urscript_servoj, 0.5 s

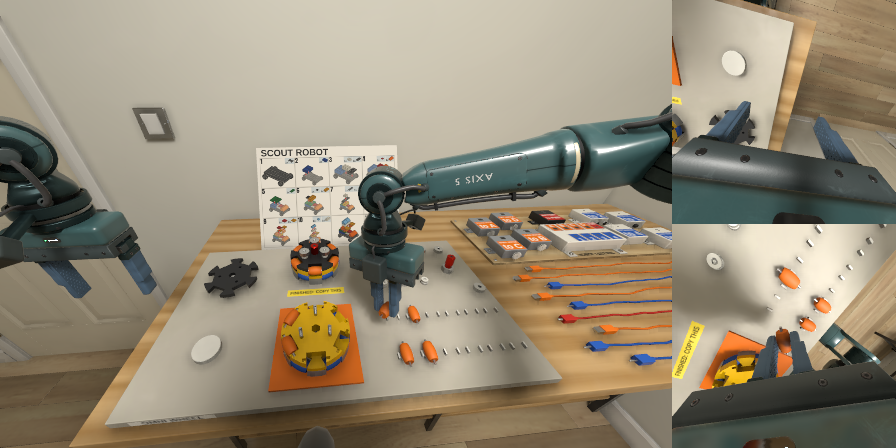R joints 118 29 -115 108 -60 82 111, 371 -113 92, -20 -9 -98, -64 -74 20, 18. L joints 110 70 -92 114 -77 103 -135, 386 322 157, 0 0 -100, 0 100 0, 90. Torso joints 296. Base. Head -4 32. Camera 119 -6 425, 84 -6 -53, -7 -100 0
servoj([2.0575, 0.5005, -2.0041, 1.8917, -1.0521, 1.4348, 1.9337]) # right
rq_move(212) # right
servoj([1.9233, 1.2269, -1.5981, 1.9855, -1.3358, 1.8013, -2.3536]) # left
rq_move(47) # left
set_torso([0.296])
set_base([0.000, 0.000, 0.0000])
set_head([-0.0695, 0.5611])

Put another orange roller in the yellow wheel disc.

servoj([1.9510, 0.1074, -2.0194, 1.3265, -0.7618, 1.5254, 2.4590]) # right
rq_move(233) # right
servoj([1.9236, 1.2273, -1.5976, 1.9851, -1.3348, 1.8011, -2.3541]) # left
set_head([-0.0674, 0.5641])
